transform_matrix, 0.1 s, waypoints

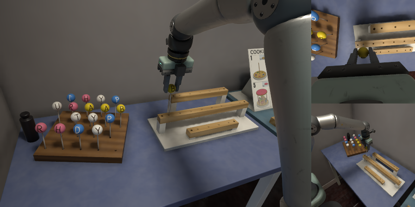R 624 -50 209, 13 0 -99, -1 -100 0, 33. Base. Camera 45 266 543, 78 -35 -52, -37 -93 6
matrix: 0.991 -0.015 0.131 0.624 -0.015 -1.000 -0.002 -0.050 0.131 0.000 -0.991 0.209; gripper: 0.033
base: 0.000 0.000 0.000

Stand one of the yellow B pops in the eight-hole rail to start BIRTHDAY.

matrix: 0.991 -0.030 0.133 0.623 -0.031 -1.000 0.004 -0.050 0.133 -0.008 -0.991 0.197; gripper: 0.032
